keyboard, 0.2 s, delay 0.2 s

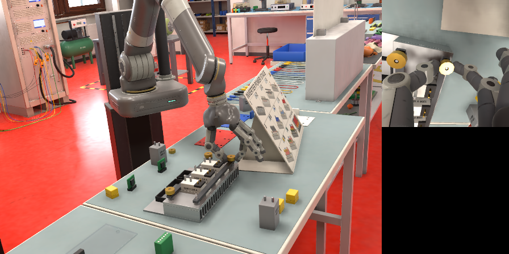R 80 529 1186, 16 99 -4, 95 -16 -25, 18, tips 0 -21 175, 30 96 176, 0 21 178, -30 95 176. Base. Camera 606, -3 34 94, 100 8 0

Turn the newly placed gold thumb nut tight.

> d1 r1 e11 x15
